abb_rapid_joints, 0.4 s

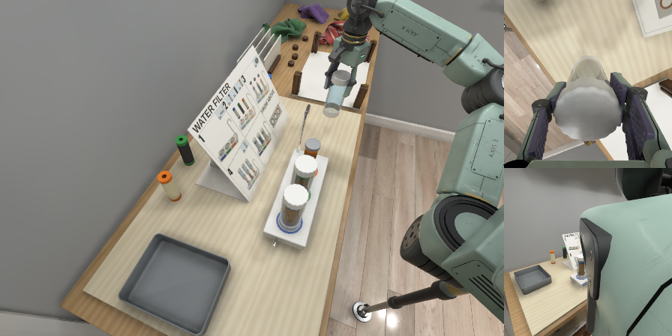R joints 68 116 -79 81 -65 104 -77, 716 -201 199, -1 1 -100, 99 11 -1, 57. Torso joints 613. Base. Camera 299 396 685, 50 -31 -81, -55 -84 -2
MoveAbsJ [67.7,116.2,-79.4,80.9,-64.6,103.7,-77.3], vmax, fine, tool0;
g_MoveTo 57.1;
Set_torso [613.2];
Set_base [0.0,0.0,0.0];

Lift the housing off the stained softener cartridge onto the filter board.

MoveAbsJ [63.5,112.3,-88.1,71.4,-69.1,98.6,-57.7], vmax, fine, tool0;
g_MoveTo 48.0;
Set_base [-0.1,-0.2,0.0];
